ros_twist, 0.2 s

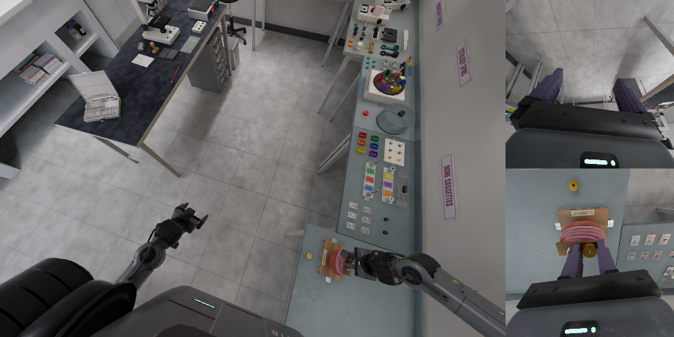R 257 -386 183, 0 1 -100, 99 13 0, 29. L 230 291 183, 44 5 -90, 19 97 15, 94. Base. Camera 213 18 984, 34 11 -93, 32 -95 0

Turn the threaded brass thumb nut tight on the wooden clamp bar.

right_twist: {linear: {x: 0.000, y: 0.000, z: 0.000}, angular: {x: 0.00, y: 0.00, z: 0.00}}
right_gripper: {position: 0.000}
left_twist: {linear: {x: 0.000, y: 0.000, z: 0.000}, angular: {x: 0.00, y: 0.00, z: 0.00}}
left_gripper: {position: 0.094}
cmd_vel: {linear: {x: 0.000, y: 0.000}, angular: {z: 0.00}}
